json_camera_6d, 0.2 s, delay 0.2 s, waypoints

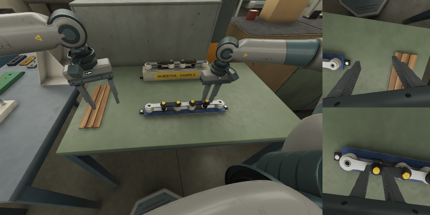R 240 -40 648, 0 66 75, -99 8 -7, 30. L -223 -20 496, 0 66 75, -93 27 -23, 80. Camera 534, 0 -66 -75
{"right": {"position": [0.240, -0.040, 0.648], "rotation": [0.107, 0.745, -0.659, -0.994, 0.079, -0.072], "gripper": 0.030}, "left": {"position": [-0.223, -0.020, 0.496], "rotation": [0.356, 0.703, -0.616, -0.934, 0.270, -0.232], "gripper": 0.080}}

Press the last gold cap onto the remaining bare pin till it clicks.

{"right": {"position": [0.249, -0.061, 0.639], "rotation": [0.098, 0.746, -0.659, -0.995, 0.073, -0.066], "gripper": 0.030}, "left": {"position": [-0.222, -0.019, 0.496], "rotation": [0.355, 0.704, -0.615, -0.935, 0.269, -0.232], "gripper": 0.080}}
